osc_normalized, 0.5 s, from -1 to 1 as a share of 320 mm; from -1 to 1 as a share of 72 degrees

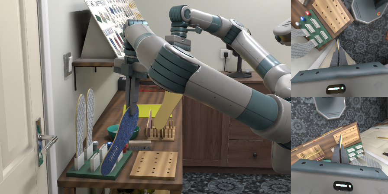R 523 -161 1125, 0 25 -97, 31 92 24, 4. L 576 211 1083, 8 -1 -100, -94 32 -8, 3. Base. Camera 88 1524 1446, 31 -93 -22, -95 -31 -1

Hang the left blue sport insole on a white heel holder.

[0.000, 0.020, 0.003, -0.006, 0.000, 0.000, 1.00, 0.000, 0.019, -0.004, -0.006, 0.000, 0.000, 1.00, 0.004, 0.184, -0.017]
